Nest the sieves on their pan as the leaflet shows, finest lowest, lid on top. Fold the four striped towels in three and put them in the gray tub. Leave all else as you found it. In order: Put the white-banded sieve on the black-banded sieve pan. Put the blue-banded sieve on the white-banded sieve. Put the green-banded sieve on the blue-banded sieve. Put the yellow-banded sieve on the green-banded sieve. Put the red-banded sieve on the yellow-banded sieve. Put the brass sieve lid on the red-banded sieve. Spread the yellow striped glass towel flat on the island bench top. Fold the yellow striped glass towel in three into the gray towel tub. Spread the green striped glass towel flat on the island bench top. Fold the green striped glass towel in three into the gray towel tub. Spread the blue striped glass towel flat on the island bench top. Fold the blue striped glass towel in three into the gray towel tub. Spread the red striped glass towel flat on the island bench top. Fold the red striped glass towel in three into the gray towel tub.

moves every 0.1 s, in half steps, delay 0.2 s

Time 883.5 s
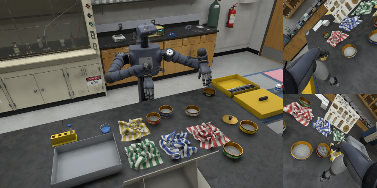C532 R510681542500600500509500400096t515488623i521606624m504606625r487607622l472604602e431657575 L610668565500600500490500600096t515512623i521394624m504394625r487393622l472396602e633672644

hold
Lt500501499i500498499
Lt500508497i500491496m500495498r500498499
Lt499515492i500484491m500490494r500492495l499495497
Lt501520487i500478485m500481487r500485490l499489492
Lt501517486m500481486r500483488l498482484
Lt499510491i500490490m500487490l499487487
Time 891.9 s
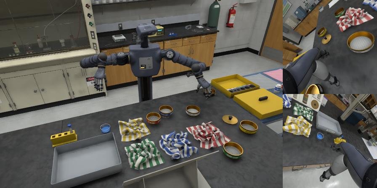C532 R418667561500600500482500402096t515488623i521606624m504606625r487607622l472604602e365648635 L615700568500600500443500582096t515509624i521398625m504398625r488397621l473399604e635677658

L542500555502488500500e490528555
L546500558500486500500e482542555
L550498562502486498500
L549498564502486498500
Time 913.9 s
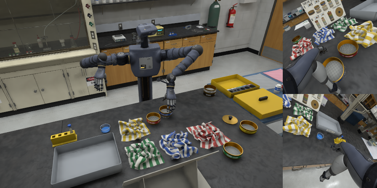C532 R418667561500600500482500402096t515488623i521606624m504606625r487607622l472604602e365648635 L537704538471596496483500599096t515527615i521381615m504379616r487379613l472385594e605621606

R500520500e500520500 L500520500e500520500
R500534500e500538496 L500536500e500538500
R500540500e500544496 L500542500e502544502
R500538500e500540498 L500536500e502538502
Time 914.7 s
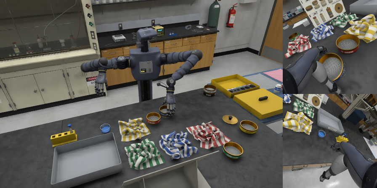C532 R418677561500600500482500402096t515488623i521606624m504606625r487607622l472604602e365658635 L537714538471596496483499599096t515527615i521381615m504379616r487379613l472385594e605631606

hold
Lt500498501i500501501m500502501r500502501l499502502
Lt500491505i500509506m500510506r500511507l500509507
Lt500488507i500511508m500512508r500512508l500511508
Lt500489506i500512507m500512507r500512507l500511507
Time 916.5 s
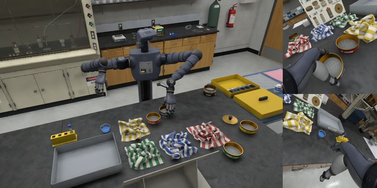C532 R418677561500600500482500402096t515488623i521606624m504606625r487607622l472604602e365658635 L537714538471595495483500599096t516511623i522394624m504396625r487400622l472403606e605631606

L500484500
L500460500
L500438500
L510432507500498500500
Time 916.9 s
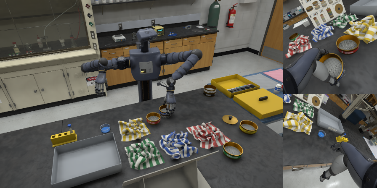C532 R418677561500600500482500402096t515488623i521606624m504606625r487607622l472604602e365658635 L537712538471595495483500599096t515511623i522395624m504396625r487400622l472403605e605630606

R500500502 L525436516500496500500
L542454527500494500500
L555476536500492500500
L563490541500490500500
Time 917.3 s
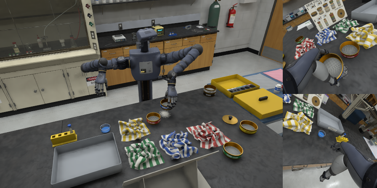C532 R418677561500600500482500402096t515488623i521606624m504606625r487607622l472604602e365658635 L540698540471595494481500598096t515511623i522395624m504396625r487400622l472403605e608622613

L565494541500490500500
L565494541502490498500
L565494541502490498500e550520562
L565494541500490500500
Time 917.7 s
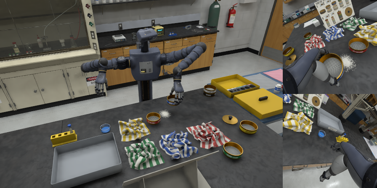C532 R418677561500600500482500402096t515488623i521606624m504606625r487607622l472604602e365658635 L554695549471595492474500597096t515511623i522395624m504396625r487400622l472403605e618622625

L565494541500492500500
L565494541502492500500
L563494541502490500500
L563494541500490498500
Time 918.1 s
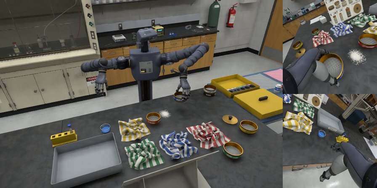C532 R418677561500600500482500402096t515488623i521606624m504606625r487607622l472604602e365658635 L569694558472595490467500594096t515511623i522395624m504396625r487400622l472403605e629627640

L565494541500490498500
L565494541500490500500
L563494541500490500500
L563494541502490498500t500461504i497523505
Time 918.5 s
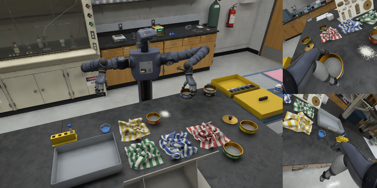C532 R418677561500600500482500402096t515488623i521606624m504606625r487607622l472604602e365658635 L584693567473595488460500591096t515511623i522395624m504396625r487400622l472403605e637638656

L563494539502490498500
L565494539500490500500e494608550
L565494541500490500500e487600545
L567494541502490498500t501460504m502514500r501503500
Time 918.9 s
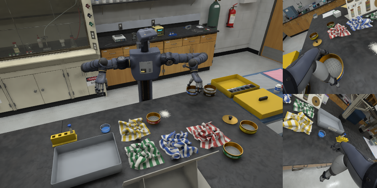C532 R418677561500600500482500402096t515488623i521606624m504606625r487607622l472604602e365658635 L598692575474595486453500588096t515513623i521394624m503397625r487400622l472403605e640660671

L567494541502490498500
L565494541500490498500
L565494541500490498500
L567492541502490500500
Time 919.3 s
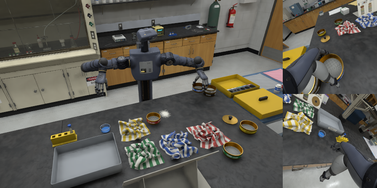C532 R418677561500600500482500402096t515488623i521606624m504606625r487607622l472604602e365658635 L612691584475595484446500584096t515513623i521395624m504398625r487401622l472403605e636681680

L567492541502490500500
L565494541500490498500
L565494541500490498500e484520521
L561500539502490500500
